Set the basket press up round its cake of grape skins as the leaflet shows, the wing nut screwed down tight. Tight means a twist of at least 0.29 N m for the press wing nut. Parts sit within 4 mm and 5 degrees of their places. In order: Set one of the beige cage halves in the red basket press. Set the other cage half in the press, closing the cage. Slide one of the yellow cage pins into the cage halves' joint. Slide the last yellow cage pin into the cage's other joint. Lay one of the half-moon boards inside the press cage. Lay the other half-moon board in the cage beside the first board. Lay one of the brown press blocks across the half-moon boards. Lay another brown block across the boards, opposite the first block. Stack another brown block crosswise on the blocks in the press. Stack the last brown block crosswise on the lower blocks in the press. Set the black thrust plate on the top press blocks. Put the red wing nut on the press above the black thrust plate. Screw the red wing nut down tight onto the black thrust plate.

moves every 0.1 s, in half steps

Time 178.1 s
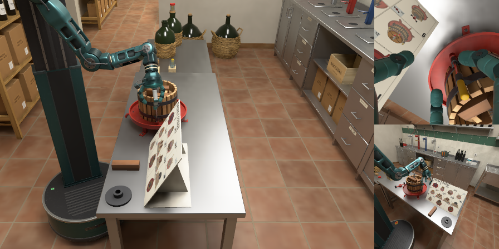C534 R463683563499600499473501596066t500458652i535520652m464521652e394635582

R458570404497516503500
R454570405497516503500
R451566408498516501500
R446566409500516500500
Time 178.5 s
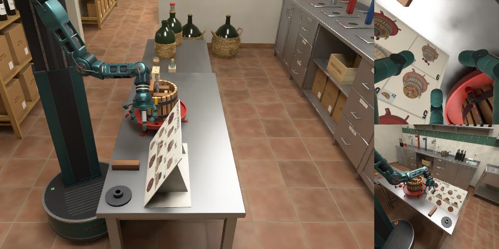C534 R453698542497600499484501599066t500458652i535520652m464521652e388638575

R441564408500514500500
R436564409500514500500
R436560415499514498500
R441552424500512497500
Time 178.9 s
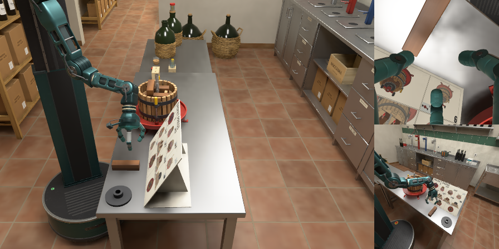C534 R439712524498600500495500600066t500458652i535520652m464521652e382640569

R453542437499510496500
R474524464
R491508489
hold
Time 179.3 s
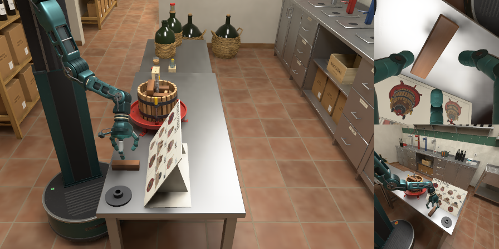C534 R434716517499600500498500600066t500458652i535520652m464521652e379640566

R501498502500500500500
hold
hold
R500522500
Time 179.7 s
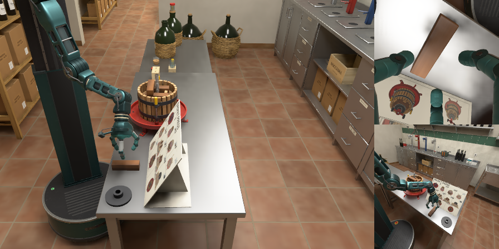C534 R435716517500600500498500600066t500458652i535520652m464521652e379640566

R500544500
R502550499
R503548500499500498500
R500544500
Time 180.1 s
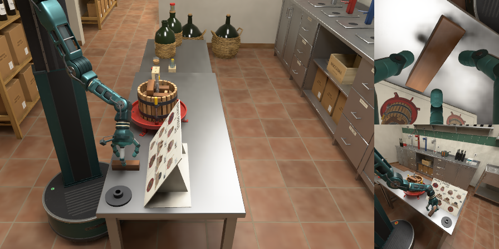C534 R435727517500600500498500600066t500458652i535520652m464521652e384638564

R500538500
R502530499
R500524500
R498514501
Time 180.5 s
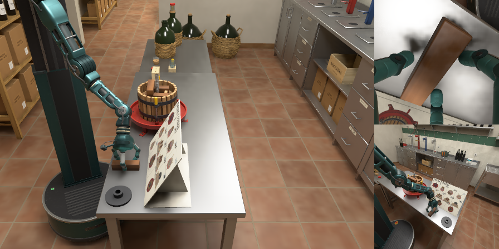C534 R435733517500600500498500600066t500458652i535520652m464521652e389635561

R500504500
hold
Rt500502500i498499500m502499500
Rt500508500i493496500m507496500
Rt500511500i490494500m510494500
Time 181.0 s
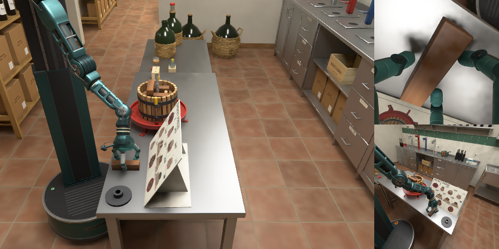C534 R435733517500600499498501600061t500461652i533519652m466519652e390634560

Rt500511500i490494500m510494500
Rt500502500i497498499m503498499
Rt500503499i495497498m505497498
Rt500507497i491495496m508495496
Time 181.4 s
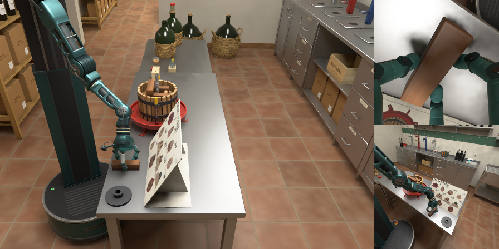C534 R435733517500600499498501600047t500467653i527515652m473516652e390634560

Ri492495497
R500498500t500511497i492495497m508495498
R500490500m506496499
R500478500t500511497i494496498m505496499
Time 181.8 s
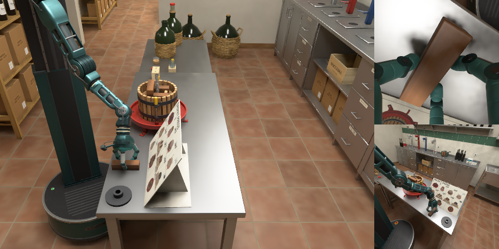C534 R435733517500600500498500600042t500467652i524514651m476514651e389635561

R500468500t500510497i495495498m505496498
R500460500i495495498m505495498
R500454500i495495498m504495498
R500454500i495495498m504495498
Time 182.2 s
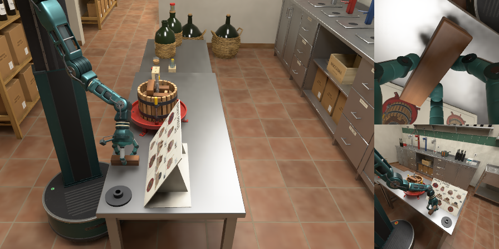C534 R435724517500600499498501600042t500467652i524514651m476514651e383638564

R500472500i496494498m504495498
R500490500t500511497i496494498m504494498
Ri496494498m504494498
Ri496494498m503494498
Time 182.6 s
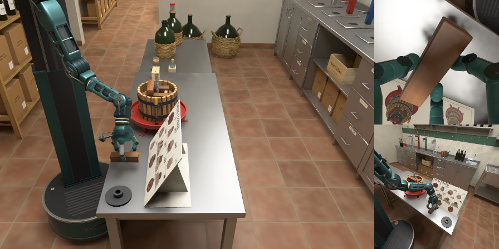C534 R435721517500600499498501600042t500467652i524514651m476514651e381639565

R503496503500498500500i496493498m503494498
R517478522499488498500i497493498m503494498
R531458545499476496500i497493498m503493498
R542440559500468494500i497493498m503493498
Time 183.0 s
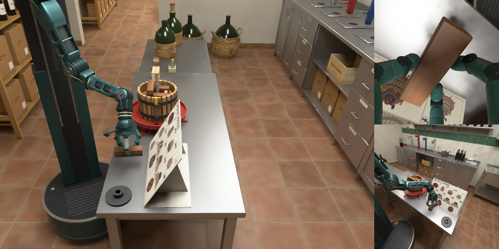C534 R439715523502600499486501599042t500467653i524514651m476514651e379640568

R547428568505464493500i497493499m502493499
R548420572506464492500i498493499m502493499
R546420571506464492500i498493498m502493498
R544422571505462493500i498493498m502493498
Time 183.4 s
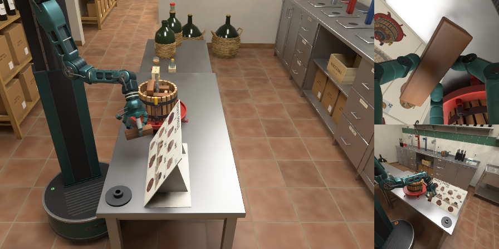C534 R450698539507600503460500592042t500467653i524514651m476514651e376642573

R543422574503460492500i498493498m502493498
R545424578502460490500i498493498m502493498
R547428581498462489500t500511496i498493498m502493498
R553436584495462488500i498493498m502493498
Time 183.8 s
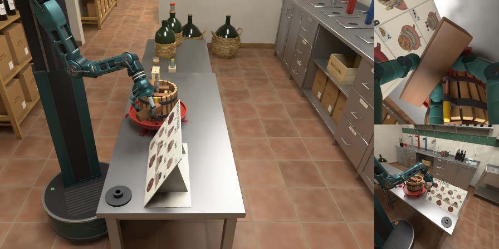C534 R460682556513599505435505576042t500467652i524514651m476514651e377642577

R557446586494462490500i498493499m502493499
R558454590494464490500i498493499m502493499
R559462594495466491500i498493499m502493499
R558468596496464495500i498493498m502493498
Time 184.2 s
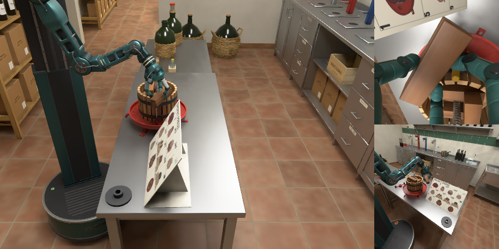C534 R473673576518598504418513555043t500467652i524514652m476514651e384640581

R555472598497464497500i498493498m502493498
R546478604497462500500i498493498m502493498
R534482608497460505500i498493499m502493499
R514488610495456510500i498493499m502493499
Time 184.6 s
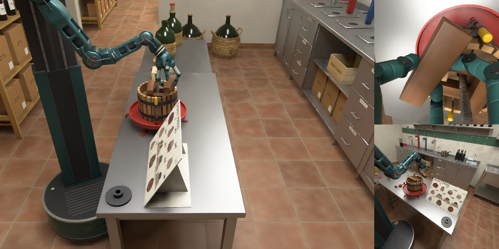C534 R482668599514599506405512529043t500467652i524514652m476514651e394635588

R495494606492452515500i498493498m502493498
R475502583489456518500i498493498m502493498
R465506554490464516500i498493498m502493498
R474506525495480510500i498493499m501493499
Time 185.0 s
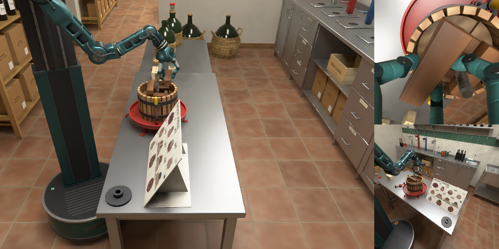C534 R477669614502600501400502501042t500467652i524514651m476514651e398632595

R490500506498494504500i498493499m502493499
Ri498493498m502493498
Ri498493498m502493498
R499504498i498493498m502493498
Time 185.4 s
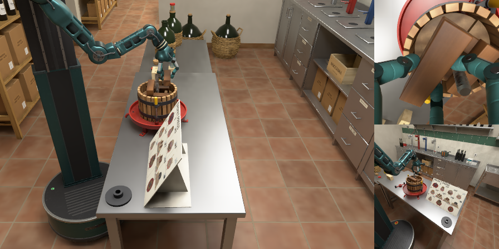C534 R476669615500600500400500498042t500467652i524514651m476514651e398632595

R489518499i498493498m501493498
R479532500i498493499m501493499
R477540499i498493499m501493499
R480540499501500502500i498493499m502493499
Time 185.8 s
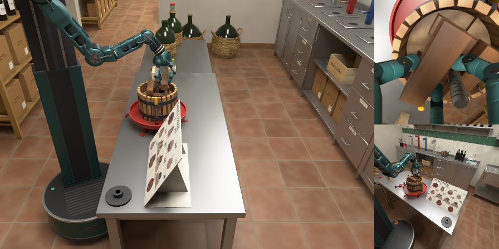C534 R472675615500600500400500498043t500467652i524514652m476514651e394634594

R489538499i498493498m502493498
R494534500i498493498m502493499
R498526501i498493498m502493499
R500518500i498493498m502493498
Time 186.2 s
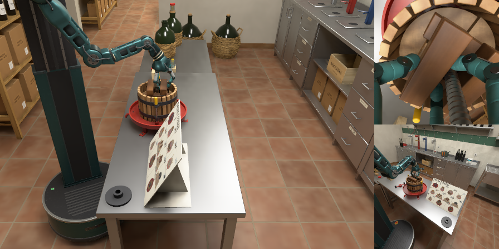C534 R471683615499600501400499498042t500467652i524514652m476514652e391635594

R499510498i498493498m502493498
Ri498493498m502493498
Ri498493499m502493499
R500500500i498493499m502493499
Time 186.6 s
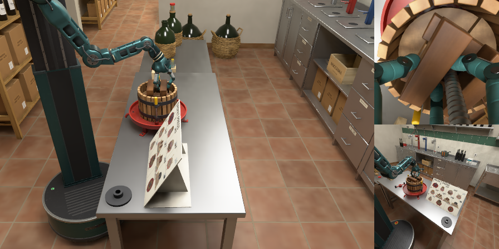C534 R470684614499600501400499498043t500467652i524514652m476514651e391636593

Rt500509498i498495499m502495499
Rt500503499i499498499m501498499
Rt500499500i500500499m499500500
Rt500499500i501501500m499501500
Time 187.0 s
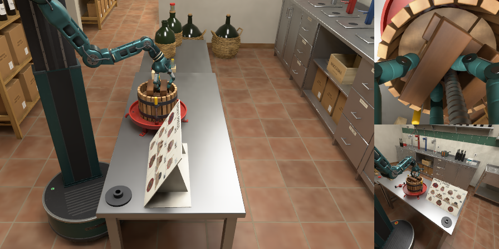C534 R470684614499600501400499498044t500465652i524514651m475514651e391636593

Rt500499500i502501500m498501500
Rt500498500i503502500m497502500
hold
hold
R500498500t500501499i503502500m497502500
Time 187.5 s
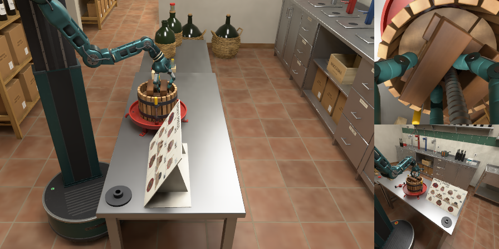C534 R471684615499600501400499498050t500463652i527516651m472516652e391636594

R500482500t500501500i503502501
R500464500i503502501m497502501
R500448500
R500436500
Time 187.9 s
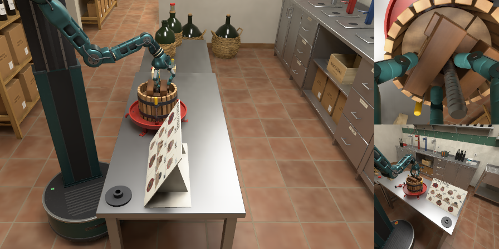C534 R470677614499600501400499498055t500464652i530518652m469518652e392635594

R500428500
R500432500
R500458500
R500484500
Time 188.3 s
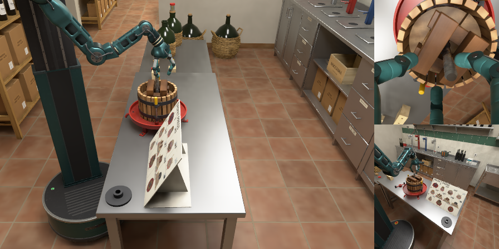C534 R471664615500600501400500498055t500464652i531518652m469518652e396633595

hold
hold
R480482486501504502500
R455468470503510500500
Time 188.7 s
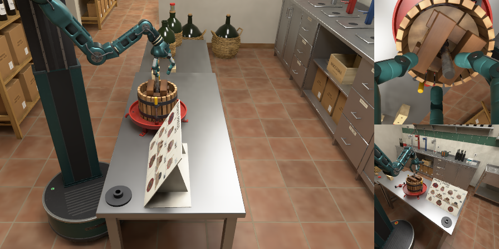C534 R469662614499600501400499499055t500464652i531518652m469518652e395633595

R438486451503514503500
R430516436500516506500
R435544432497516505500
R446562438495514504500
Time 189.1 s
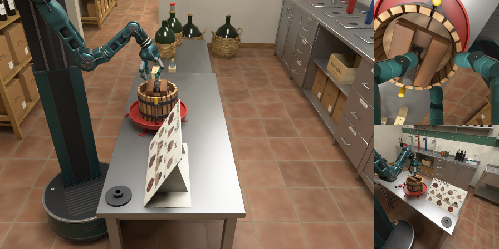C534 R455664601497600502401497510055t500464652i531518652m469518652e384639589

R455564449497512503500
R463554461496510501500
R477530477497506500500
hold
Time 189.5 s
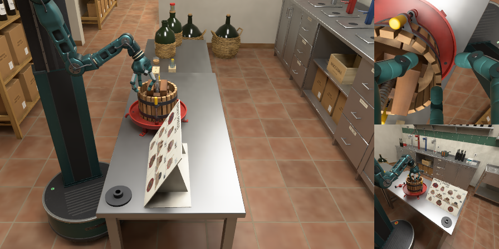C534 R448675593496600500402496517055t500464652i531518652m469518652e372643585

hold
hold
hold
hold
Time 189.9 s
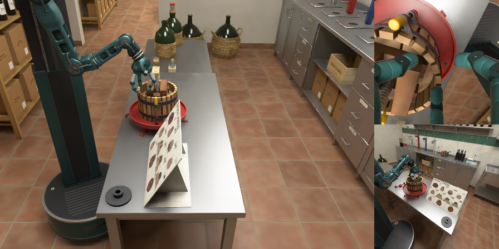C534 R447675593496600500402497517055t500464652i531518652m469518652e372643585

B506500496
B516500489
R502502496 B528499480
B538499472
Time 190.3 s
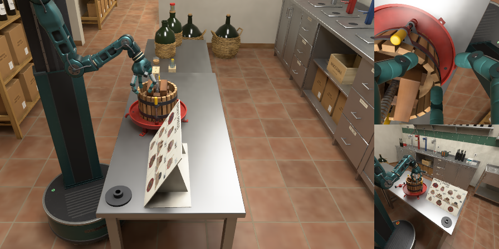C534 R449675585497600499402497521055t500464652i531518652m469518652e375643578

R504502489501502502500 B547499467
B555498462
R499500496 B561498456
B565497454
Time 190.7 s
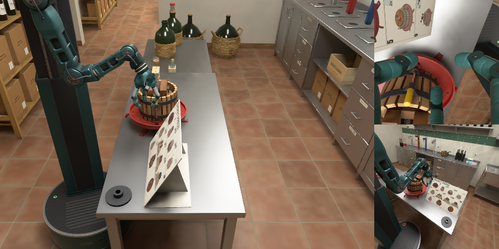C534 R456675556496600500405496531055t500464652i531518652m469518652e381643554

B566497452
B565497454
B564497456
B559498459
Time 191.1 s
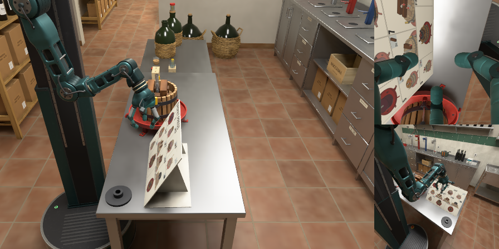C534 R459675514496600501410496544055t500464652i531518652m469518652e385643523

B552498463
B544498469
B534499476
B524499485
